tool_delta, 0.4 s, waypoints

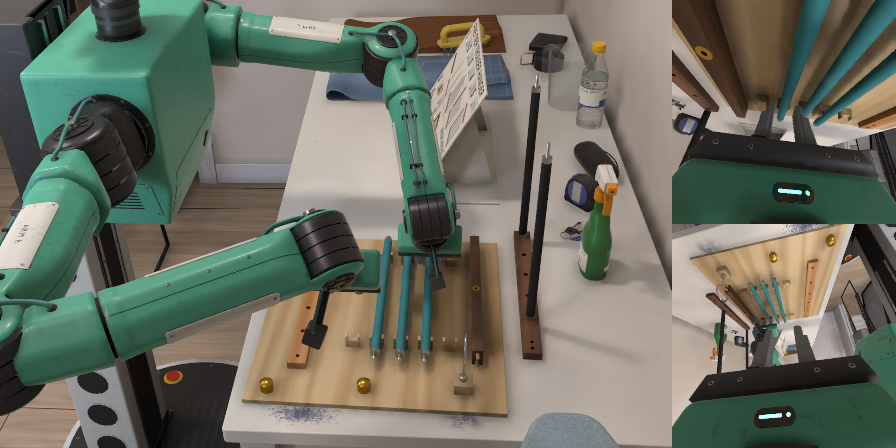R -24 712 888, 7 76 64, -99 0 11, 29. L 130 943 1248, 7 82 57, -99 0 13, 27. Base. Camera 1757, -3 57 82, 100 5 0

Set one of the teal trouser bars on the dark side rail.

R500500500 L497501540500500499500 B500500500
